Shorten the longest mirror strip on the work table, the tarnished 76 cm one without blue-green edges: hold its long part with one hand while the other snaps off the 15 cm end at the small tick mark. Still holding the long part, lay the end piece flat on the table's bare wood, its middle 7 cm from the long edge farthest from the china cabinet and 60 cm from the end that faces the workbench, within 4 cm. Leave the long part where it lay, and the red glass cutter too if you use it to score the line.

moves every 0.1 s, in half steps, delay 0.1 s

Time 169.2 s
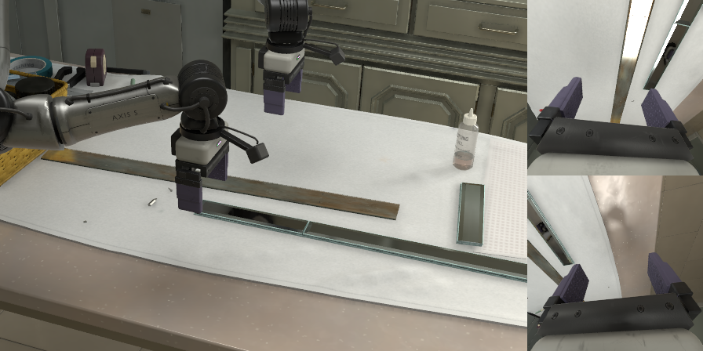C531 R483692553500600500466500406094e402656547 L516692638500600500466500406094e501651718

hold
B500500506
B500500520
B500500538
B500500553
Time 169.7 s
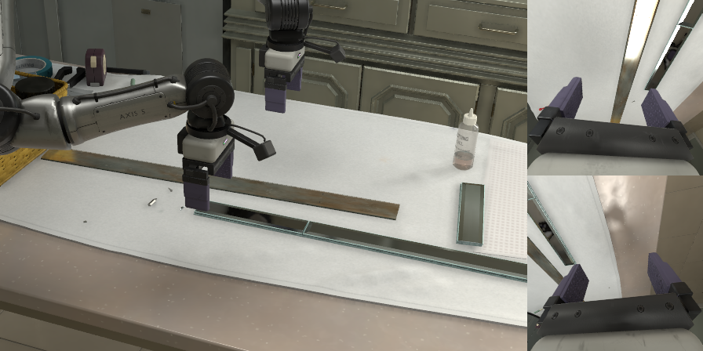C531 R487692556500600500470500405094e405656546 L517693642500600500470500405094e500651720

B500500560
B500500560
B500500552
B500500537
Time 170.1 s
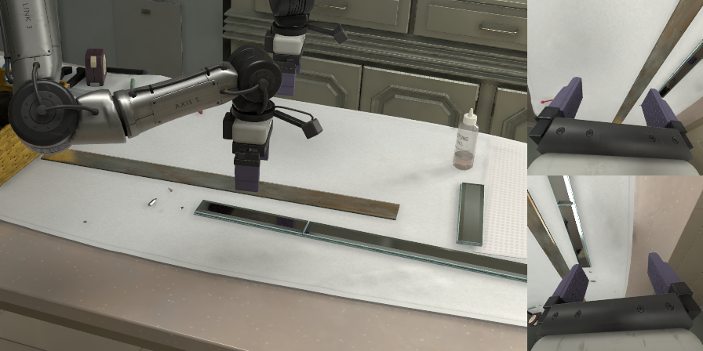C531 R506692573500600500488500401094e428656548 L520692664500600500488500401094e486651738

B500500518
hold
hold
hold
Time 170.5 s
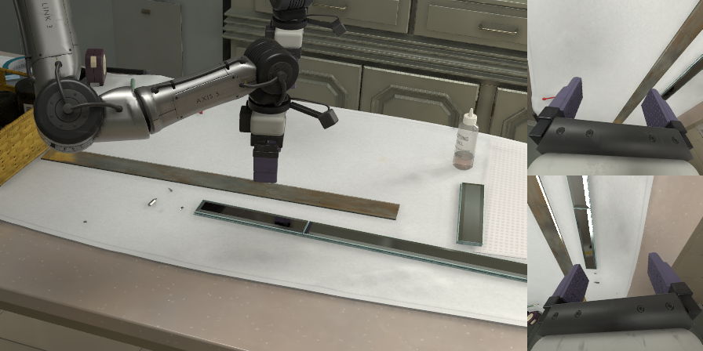C531 R509692576500600500491500400094e432656549 L519693667500600500492500400094e484651740

hold
hold
R500506500 L500506500
R500516500e500516500 L500516500e500516500
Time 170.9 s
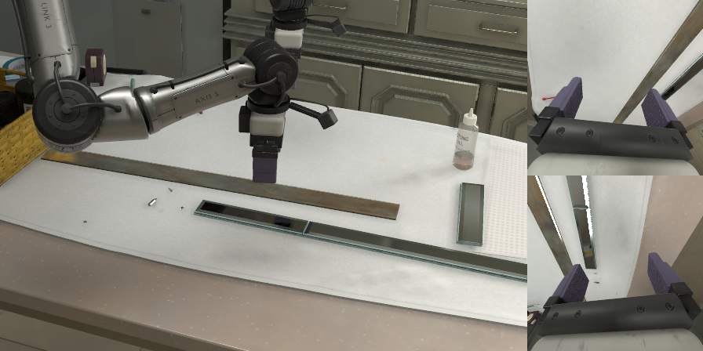C531 R509692576500600500491500400094e432656549 L519693667500600500491500400094e484651740

R500530500e500532500 L500530500e500532500
R500542500e500542500 L498542500e500542500
R500550500e498544502 L500550500e498544500
R500552500e498544502 L500552500e498546500
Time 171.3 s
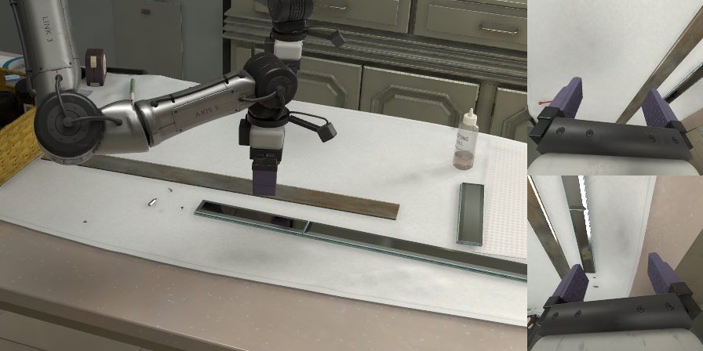C531 R509701576500600500491500400094e432664549 L519702667500600500491500400094e484659740

R500546500e500542500 L500546500e498544500
R500540500e500542500 L500540500e500542500
R500538500e500542500 L500540500e500542500
R500540500e500542500 L500540500e500542500
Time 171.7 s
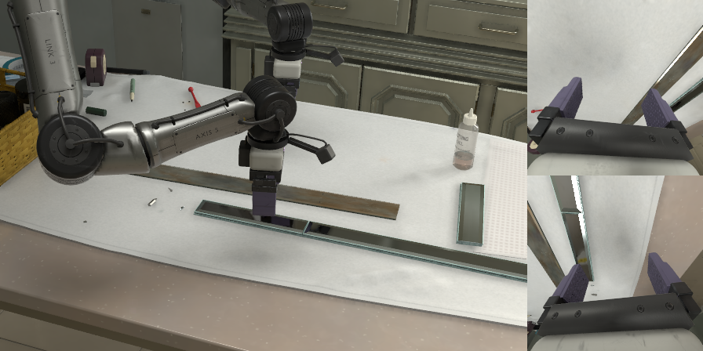C531 R509710576500600500491500400094e432673549 L519711667500600500491500400094e483669740

R500540500e500542500 L500540500e500540500
R500542500e500540500 L500542500e500540500
R500540500e500540498 L500540500e500540500
R500542500e500542500 L500542500e500542500
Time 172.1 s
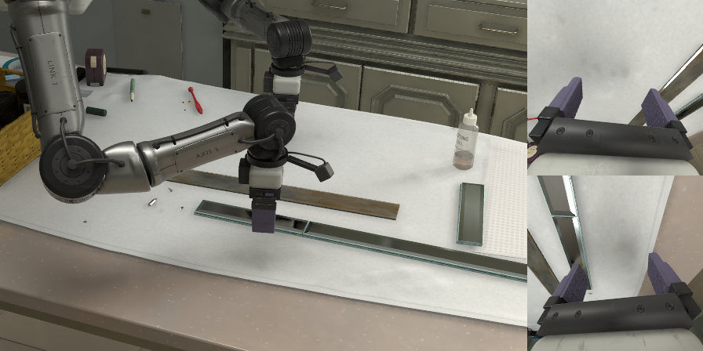C531 R509718576500600500491500400094e432680549 L519719667500600500491500400094e483675740

R500540500e500542500 L500540500e502542500
R500536500e500542498 L500534500e502540500
R500524500e503534497 L500524500e503534503
Re502518498
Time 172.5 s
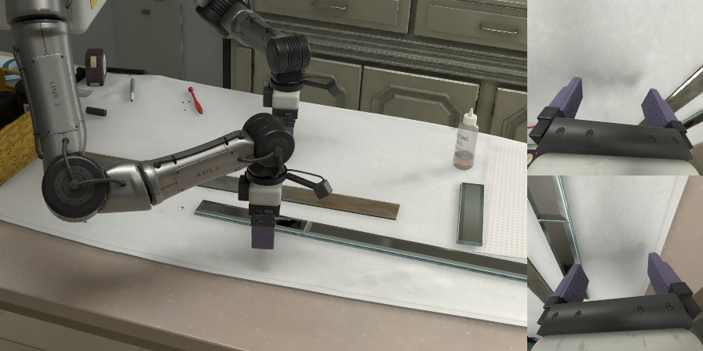C531 R509726576500600500492500400094e432689549 L519727667500600500491500400094e484684740

hold
hold
hold
hold
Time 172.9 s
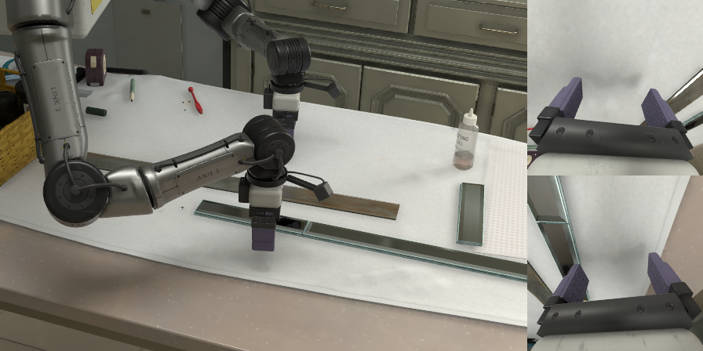C531 R509727576500600500491500400094e432691549 L519727667500600500492500400094e484686740

L489500514500508500460
R500502500 L475498529500518500460
L461496547500526500460
L450496558500534500500
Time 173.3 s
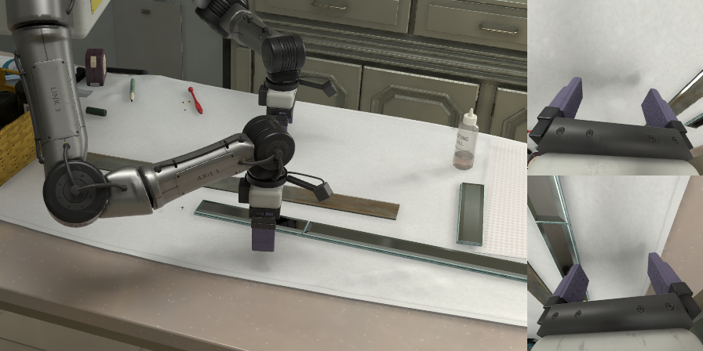C531 R509727576500600500491500400094e432691549 L515727672500600500480500402090e482686747

L447498564500538500460
L447498564500538500460
L447498564500538502460
L447500564502538502462
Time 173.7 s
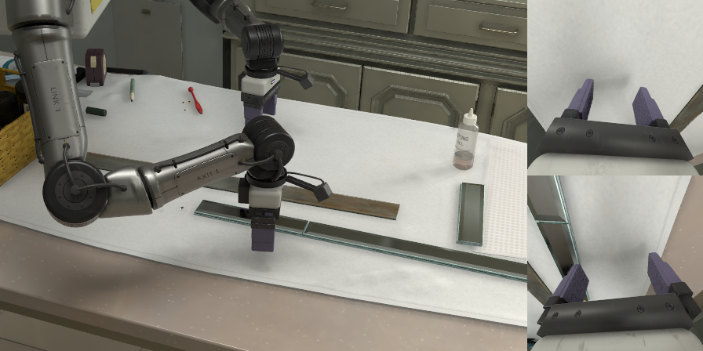C531 R509727576500600500491500400094e432691549 L503726686500600500453500411054e476682763

L447500564502538500500
L447502564500538500500
L447502564500538500500
L447504564500538500500
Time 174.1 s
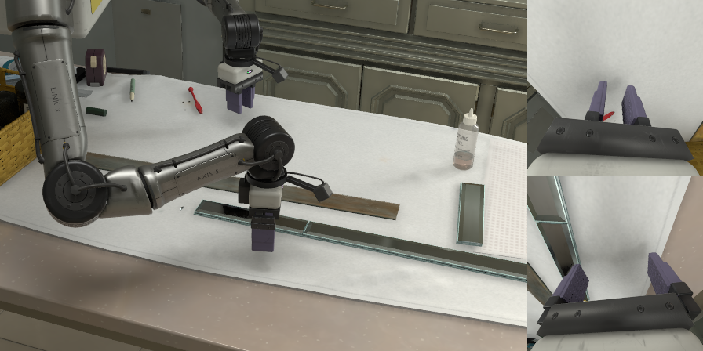C531 R509727576500600500491500400094e432691549 L493726698500600500433500426025e471678775

L447506564500538502500
L447508564500538502500
L447508564500536500500
L447508564500536500500
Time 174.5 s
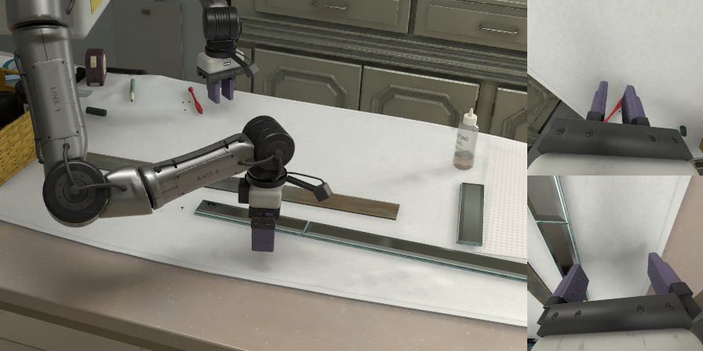C531 R509727576500600500491500400094e432691549 L482727712500600499415500448025e463670789

L447510564500538500500
L450512560500536500500
L455514553502522500500
L464512543
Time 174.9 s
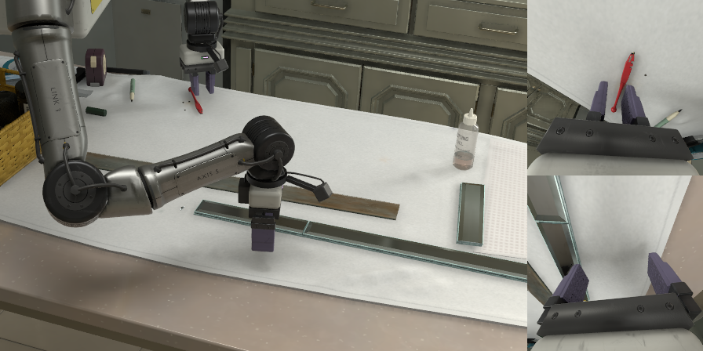C531 R509727576500600500491500400094e432691549 L470730726500600500404500472025e451658802

L473510529
L481510520500500500500
L492506510
L497502503
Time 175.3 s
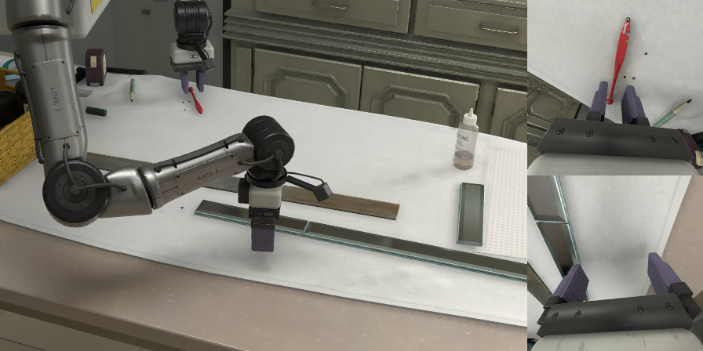C531 R509727576500600500491500400094e432691549 L465732731500600500404500473025e448655804

hold
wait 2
L502504502
L503508505
L503510507
